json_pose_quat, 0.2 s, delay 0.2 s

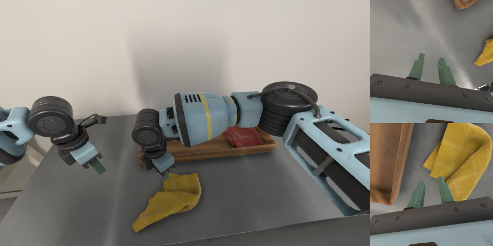R 391 40 61, -8 -4 -100, -81 -57 9, 29. L 416 240 102, -4 -4 -100, -71 -70 6, 30. Base. Head -7 45. Camera 166 -10 513, 71 -9 -70, -12 -99 0
{"right": {"position": [0.391, 0.040, 0.061], "rotation": [0.037, 0.887, -0.460, -0.023], "gripper": 0.029}, "left": {"position": [0.416, 0.240, 0.102], "rotation": [0.027, 0.923, -0.384, -0.012], "gripper": 0.030}, "base": [0.000, 0.000, 0.000], "head": [-0.120, 0.779]}

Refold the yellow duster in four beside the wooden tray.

{"right": {"position": [0.390, 0.038, 0.051], "rotation": [0.032, 0.894, -0.446, -0.020], "gripper": 0.025}, "left": {"rotation": [0.026, 0.923, -0.383, -0.012]}, "head": [-0.118, 0.779]}
